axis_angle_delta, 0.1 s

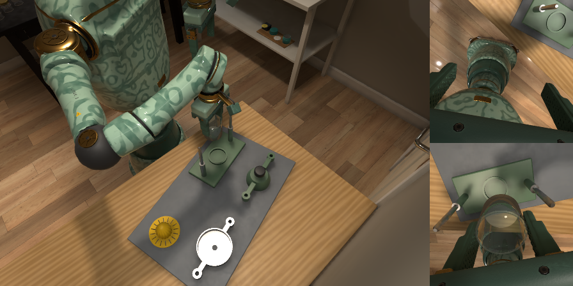R 438 -203 225, -1 -1 -100, -23 -97 1, 55. L 349 -20 349, 0 0 -100, 0 -100 0, 110. Base. Camera 633 -632 826, -23 51 -83, 94 34 -5

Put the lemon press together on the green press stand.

right position: 0.3 1.1 -4.9; rotation: 0.67 -0.74 0.05 0.4; gripper: 4.7
left position: 0.0 0.0 0.0
